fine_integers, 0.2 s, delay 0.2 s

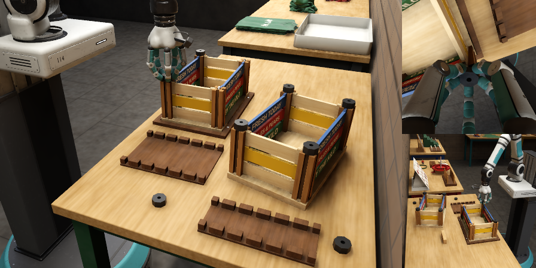R 386 147 164, 0 -1 -100, -97 -23 0, 28, tips 0 -21 148, 21 -6 147, 13 18 147, -13 17 147, -21 -8 148. Base. Camera 866 -762 558, -32 80 -51, 93 38 0
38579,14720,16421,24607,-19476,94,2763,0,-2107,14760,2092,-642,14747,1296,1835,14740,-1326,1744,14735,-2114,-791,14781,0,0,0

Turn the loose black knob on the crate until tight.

38541,14659,16297,19778,-24327,78,1008,0,93,13260,-1008,358,12447,-604,-765,12540,674,-856,12435,1086,409,12381,2,-3,0
